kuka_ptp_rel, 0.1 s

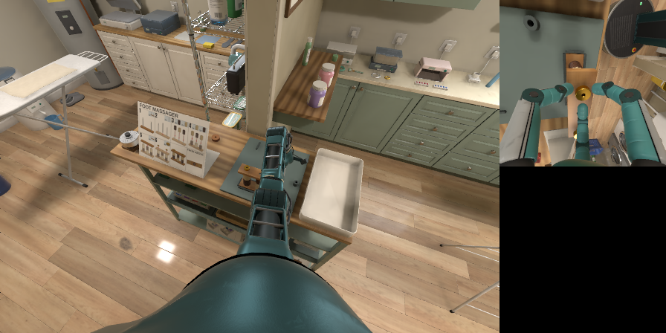R joints 3 44 53 -18 -75 -140, 619 -39 169, -17 14 -98, -73 65 22, 35, tips 0 -26 152, 22 13 152, -22 13 152. Torso joints 841. Base. Camera 105 9 888, 60 7 -79, 12 -99 0

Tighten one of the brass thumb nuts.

PTP_REL {A1 0.00, A2 0.06, A3 -0.14, A4 0.00, A5 0.07, A6 0.02}
GRIP(33.6)
SET_thumb({thumb_x 0.0, thumb_y 2.1, thumb_z 0.0})
SET_index({index_x -2.5, index_y -0.9, index_z -0.1})
SET_middle({middle_x 2.0, middle_y -1.1, middle_z 0.0})
